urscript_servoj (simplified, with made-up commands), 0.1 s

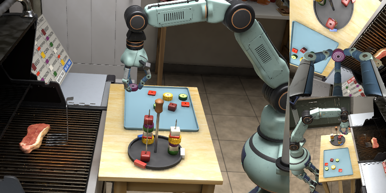R joints -29 24 68 -5 82 9, 488 253 1162, 0 -3 -100, 94 34 -1, 32, tips 0 -23 146, 22 12 146, -20 11 146. Torso joints 281. Base. Camera 18 1499 1832, 28 -83 -47, -94 -35 6
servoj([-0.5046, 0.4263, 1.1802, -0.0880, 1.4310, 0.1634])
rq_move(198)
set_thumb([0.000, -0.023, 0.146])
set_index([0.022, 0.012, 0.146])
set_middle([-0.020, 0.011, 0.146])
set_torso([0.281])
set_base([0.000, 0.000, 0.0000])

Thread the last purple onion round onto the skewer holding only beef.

servoj([-0.5951, 0.4540, 1.0858, -0.0982, 1.5141, 0.2633])
rq_move(225)
set_thumb([0.000, -0.015, 0.143])
set_index([0.013, 0.007, 0.142])
set_middle([-0.010, 0.006, 0.142])
